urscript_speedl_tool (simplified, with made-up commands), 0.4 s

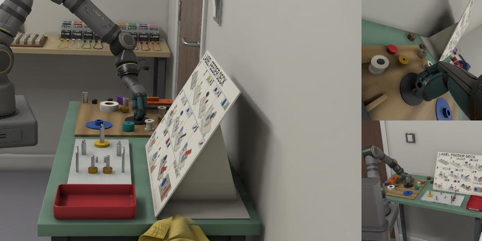R -102 512 1704, 0 100 0, 43 0 -90, 17, tips 13 24 104, 20 53 105, 6 54 105. Base. Camera 541, 1 29 96, 100 -5 0

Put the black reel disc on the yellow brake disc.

speedl(in_tool([-0.068, 0.072, -0.080, 0.00, 0.00, 0.00]), a=5)
rq_move(246)
set_thumb([0.000, 0.000, 0.000])
set_index([0.000, -0.003, 0.001])
set_middle([-0.001, -0.002, 0.000])
set_base([0.000, 0.000, 0.000])
